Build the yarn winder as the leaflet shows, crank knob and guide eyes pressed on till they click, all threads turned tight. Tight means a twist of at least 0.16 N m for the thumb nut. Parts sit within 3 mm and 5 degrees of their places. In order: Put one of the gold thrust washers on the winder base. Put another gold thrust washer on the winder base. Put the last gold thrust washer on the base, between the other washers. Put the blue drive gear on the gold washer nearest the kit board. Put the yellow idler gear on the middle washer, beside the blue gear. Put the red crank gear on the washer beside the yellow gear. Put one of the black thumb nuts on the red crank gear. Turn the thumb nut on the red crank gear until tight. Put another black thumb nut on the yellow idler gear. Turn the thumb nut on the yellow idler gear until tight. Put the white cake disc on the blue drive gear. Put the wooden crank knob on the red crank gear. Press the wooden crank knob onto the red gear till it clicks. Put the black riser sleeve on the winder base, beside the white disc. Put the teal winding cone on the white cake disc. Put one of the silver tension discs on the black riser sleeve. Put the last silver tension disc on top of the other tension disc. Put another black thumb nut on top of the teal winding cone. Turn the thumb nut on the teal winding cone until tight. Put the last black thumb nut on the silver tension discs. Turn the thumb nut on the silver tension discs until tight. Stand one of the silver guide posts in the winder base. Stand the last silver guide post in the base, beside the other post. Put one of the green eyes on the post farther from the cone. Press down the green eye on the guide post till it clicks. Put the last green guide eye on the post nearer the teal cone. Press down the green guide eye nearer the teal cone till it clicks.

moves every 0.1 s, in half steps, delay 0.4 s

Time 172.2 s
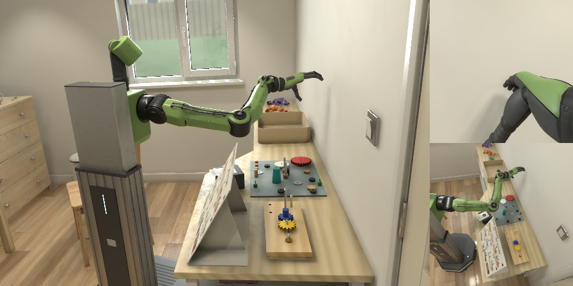C518 R605584674576563518565426486096t515480619i521613620m504614621r488614617e518601608

R496600509500514538500
R495606511500512538500
R495608511500512538500
R495610511499512535500
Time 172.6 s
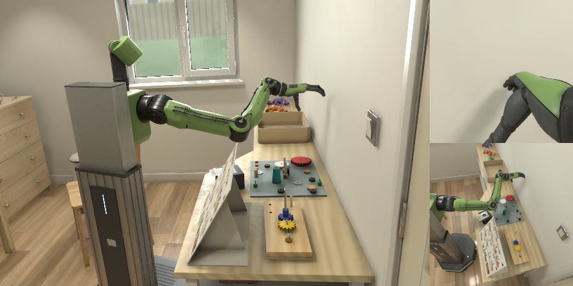C518 R605600673561579511578443475096t515480619i521613620m504614621r488614617e518610618

R493610510499510535500
R490610508497510534500
R488608508496508531500
R484604506498506528500
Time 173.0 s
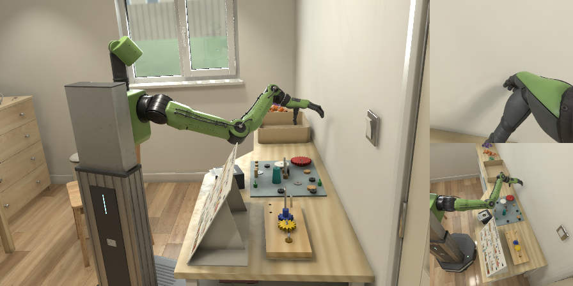C518 R604622675538592506588466467096t515480619i521613620m504614621r488614617e516616629

R482596505497504525500
R483580503497504521500
R486566502497502516500
R486552502497500512500
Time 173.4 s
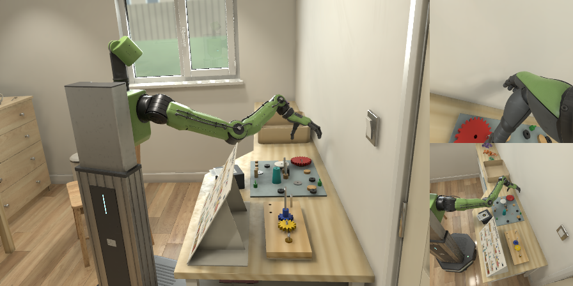C518 R601645677516599503592486462096t515480619i521613620m504614621r488614617e514620638

R491536500497498507500
R496520500
hold
hold
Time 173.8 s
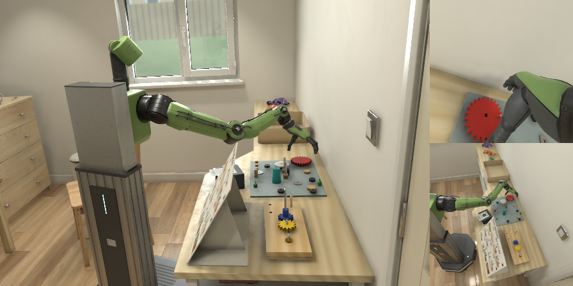C518 R597662677502600501592499460096t515480619i521613620m504614621r488614617e512621644

hold
R499512506500496500500
R500526513500490500500
R501536516500488500500
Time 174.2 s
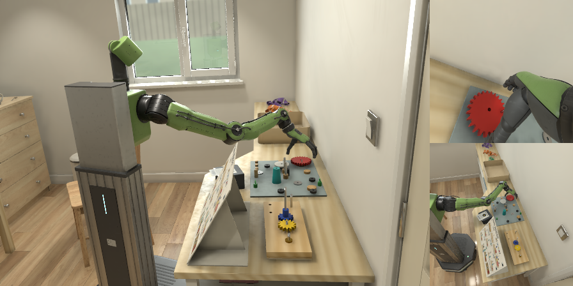C518 R596665677500600500592500461096t515480619i521613620m504614621r488614617e511622645

R504532515500488500500
R504528511500488500500
R502520510500490500500
R502510505
hold
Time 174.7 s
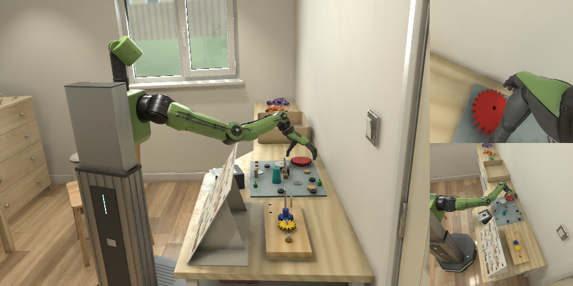C518 R596671680500600500594500467096t515480619i521613620m504614621r488614617e510623646

R500500500
Rt500505503i500496503m500497503r500497502
Rt500506503i500495503m500496503r500496503
Rt500506503i500493504m500495503
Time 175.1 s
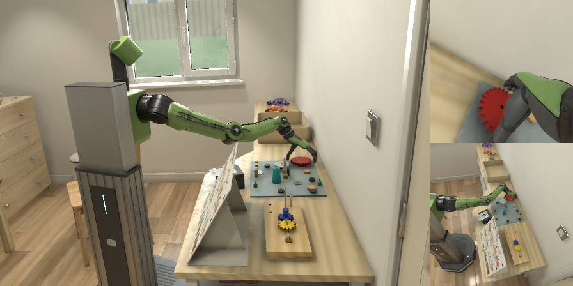C518 R597674681500600500596500473096t515480619i521613620m504614621r488614617e510623648

Rt500505502i500491503m500494502r500496503
Rt500505502m500494502r500495502
Rt500505502i500501500m500495501r500494501
Rt501500500i500503499m500495500r500494500
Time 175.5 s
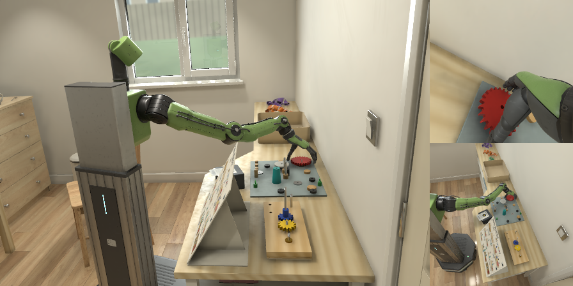C518 R597674681500600500596500472096t515483621i521611622m504612623r488612619e510623648

Rm500495500r499495500
Rt500504501i500498500m500499500
Rt500516504i500493502m500498501r500498500
Rt500525505i500488504m500495501
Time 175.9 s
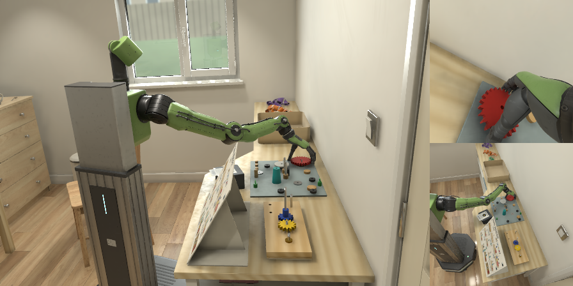C518 R597674681500600500596500472096t515487623i521604624m504605625r488606621e510623648

Rt501526504i500486504m500492501
R500500500t501526503i500483504m500488500r500498500
R501496498i501482504m499487500r500494501
R501488498500502500500
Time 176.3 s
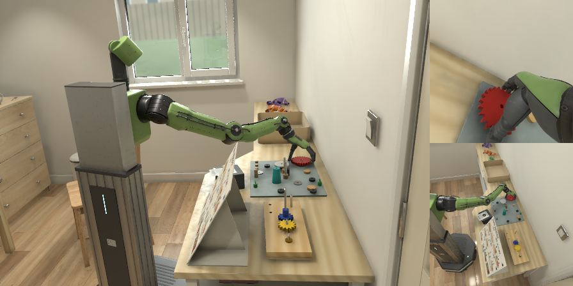C518 R597674681500600500596500472096t515490624i521605624m504602625r487601621e510623648

R500478500t500526503i501484503
R498470499501504498500
R498478499t499528503i501487503m499490500
R498490499
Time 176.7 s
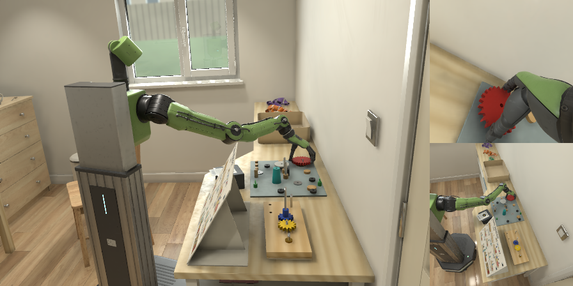C518 R597673681500600500596500472094t516492624i520602625m505601625r488599621e510623648

hold
hold
hold
hold
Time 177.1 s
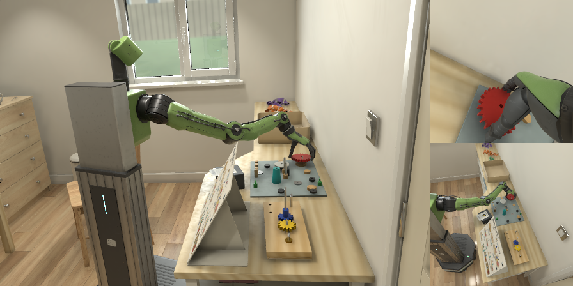C518 R597669681500600500595500470094t516492624i520601626m505600625r488599622e511623647

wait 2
R506468501499496493500
R516436499499492484500
R521410497500490476500t499527503i502487503
R522402495501490474500
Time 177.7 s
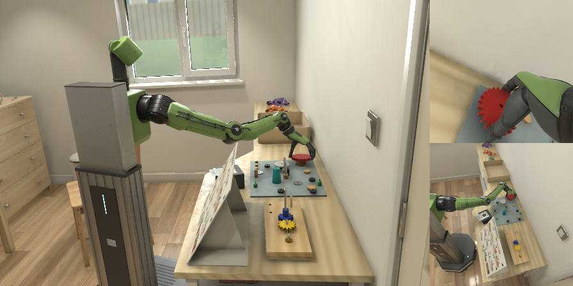C518 R597669681500600500595500470094t516492624i520601626m505600625r488599622e511623647

R520394496500490471500
R516390494499488469500
R510390493499488469500
R508390493499488469500
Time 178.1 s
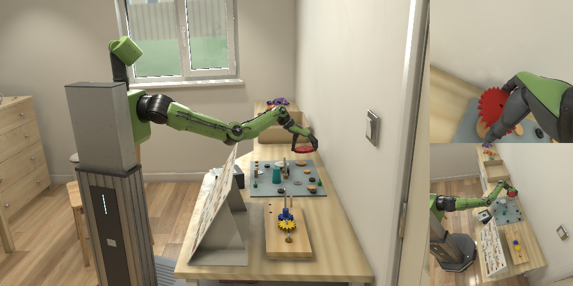C518 R601656681512599500596488475094t515492624i520601626m505600625r488599622e512623643

R506392492499488469500
R504392491500488467500
R502390490498488466500
R501390489499486464500i503488502m498490500r499496501
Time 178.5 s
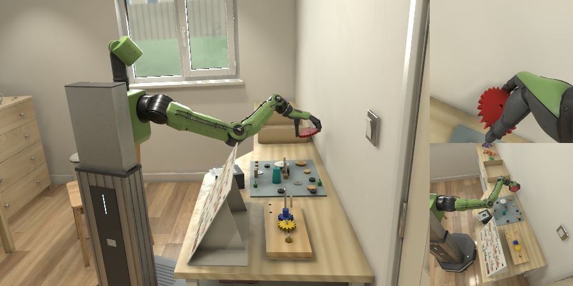C518 R604634680533594502593467483094t515492624i520601626m505600625r488599622e514621635

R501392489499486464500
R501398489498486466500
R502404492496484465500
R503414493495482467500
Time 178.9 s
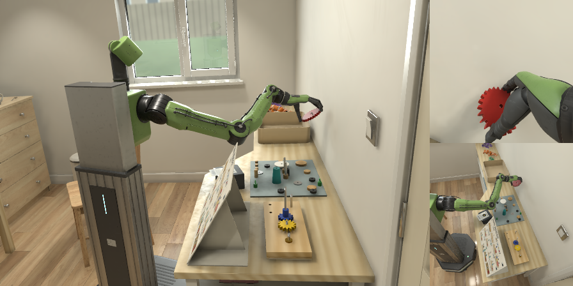C518 R606611678554584504584446491094t515492624i520601626m505600625r488599622e516616626

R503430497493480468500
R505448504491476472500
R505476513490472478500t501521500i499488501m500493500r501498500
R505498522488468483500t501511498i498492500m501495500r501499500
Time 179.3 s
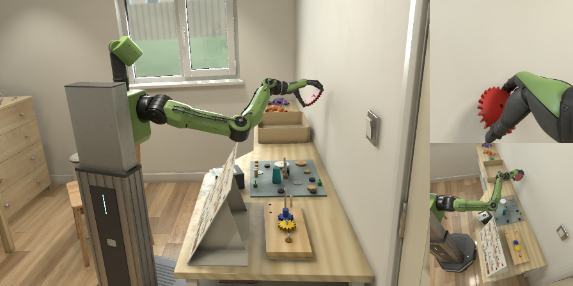C518 R607590676573568510568427501094t515492624i520601625m505601625r487599622e518608616

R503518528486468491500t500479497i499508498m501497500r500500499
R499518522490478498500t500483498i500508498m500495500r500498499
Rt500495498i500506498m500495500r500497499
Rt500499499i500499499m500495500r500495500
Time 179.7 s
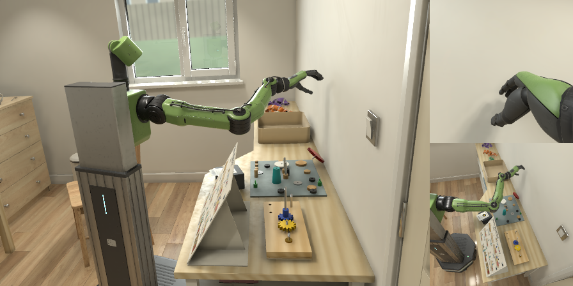C518 R609581678581555520552416516052t515521627i522586628m503590625r487595622e518597605

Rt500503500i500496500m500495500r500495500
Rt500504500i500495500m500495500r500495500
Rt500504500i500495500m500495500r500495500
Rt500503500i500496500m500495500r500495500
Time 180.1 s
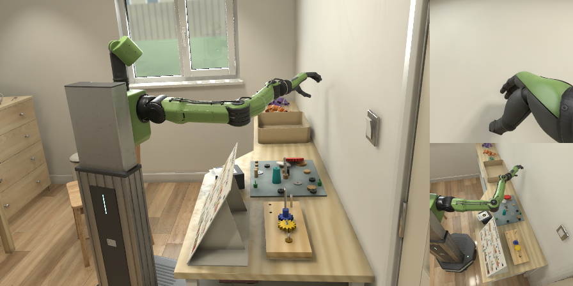C518 R609583681580554527547416528062t515510624i521592625m504583625r488591621e518588600

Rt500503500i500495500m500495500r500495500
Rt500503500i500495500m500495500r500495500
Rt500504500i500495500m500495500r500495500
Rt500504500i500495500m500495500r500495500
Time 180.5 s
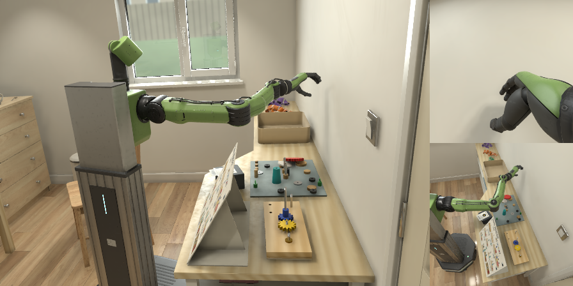C518 R609583681580554527547416527055t515513625i521587625m504578625r488586622e518588600

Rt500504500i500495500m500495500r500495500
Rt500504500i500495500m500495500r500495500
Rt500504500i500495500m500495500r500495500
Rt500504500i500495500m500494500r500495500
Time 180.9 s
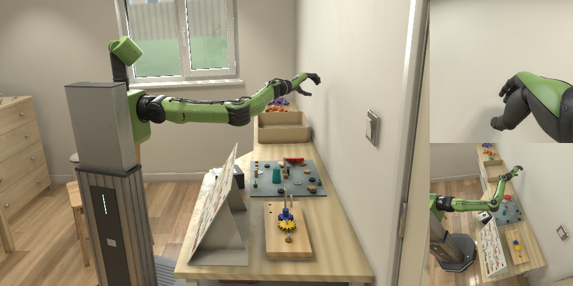C518 R609583681580554527547416527045t515516625i521581625m504571625r488579622e518588600

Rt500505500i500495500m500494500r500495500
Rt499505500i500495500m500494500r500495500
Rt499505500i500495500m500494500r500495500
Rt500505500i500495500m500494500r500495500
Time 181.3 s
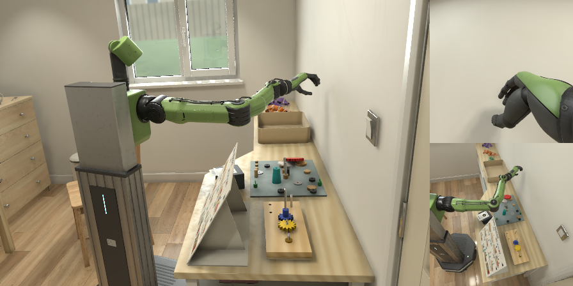C518 R609583681580554527547416527034t516521625i521574625m504565626r488573622e518588600

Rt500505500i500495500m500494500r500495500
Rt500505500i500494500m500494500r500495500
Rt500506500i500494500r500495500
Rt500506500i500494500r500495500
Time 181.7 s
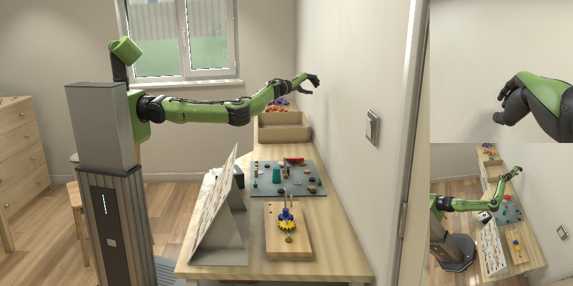C518 R609583681580554527547416527021t515527625i521568626m504557626r488567622e518588600

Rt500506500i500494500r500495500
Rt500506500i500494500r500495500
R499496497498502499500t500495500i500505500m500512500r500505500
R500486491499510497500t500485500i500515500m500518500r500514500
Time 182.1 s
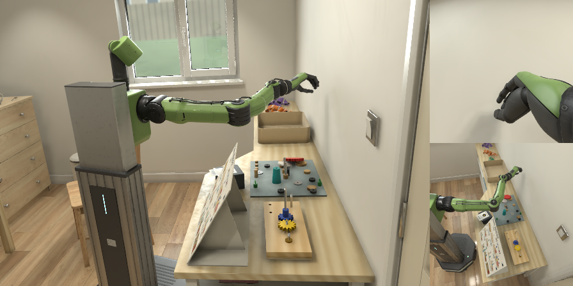C518 R609583681580554527547416527008t515533625i521561626m504551626r488560622e518588600

R500478485497518497500t500476500i500523500m500527500r500518500
R501478483496520498500t500473500i500526500m500526500r500521501
R500484485495520502500t500473499i500526499m500527499r500524501
R498496490493518506500t500473498i500525499m500527499r500526501
